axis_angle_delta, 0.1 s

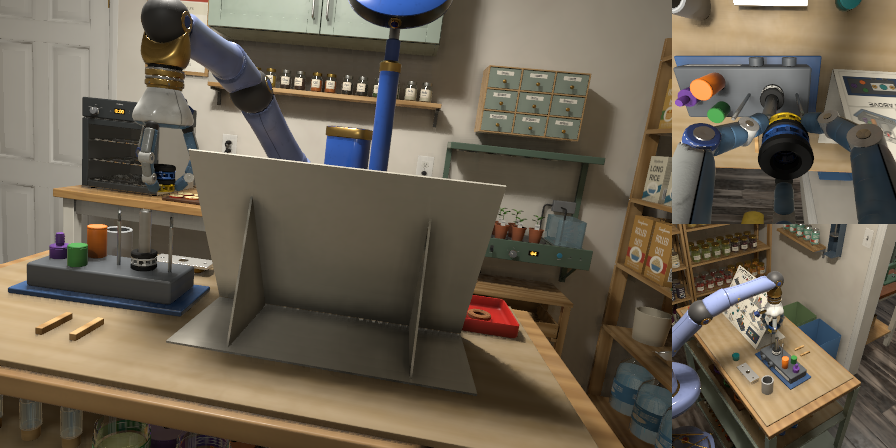R 593 44 208, 0 0 -100, 12 99 0, 35, tips 0 -24 147, 22 13 146, -23 13 147. Base. Camera 1144 658 313, -87 -45 -18, -47 88 11

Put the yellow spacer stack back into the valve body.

position: 1.5 -1.3 -0.2; rotation: -0.77 -0.56 -0.30 0.4; gripper: 2.0; thumb: 0.0 1.1 -0.4; index: -1.3 -0.9 -0.6; middle: 1.5 -0.9 -0.7
base: 0.0 0.0 0.0
